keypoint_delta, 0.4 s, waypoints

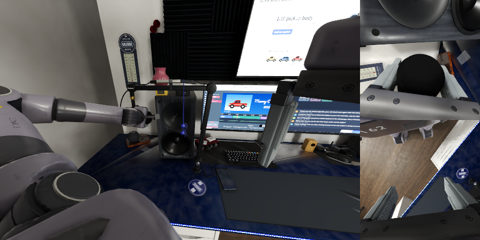R 141 93 78, 0 100 0, -64 0 77, 94. L -186 246 618, 4 38 92, -17 91 -37, 73. Camera 1353, 0 39 92, 100 0 0

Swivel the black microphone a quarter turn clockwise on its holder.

R500500500 L463499487557492494570512477
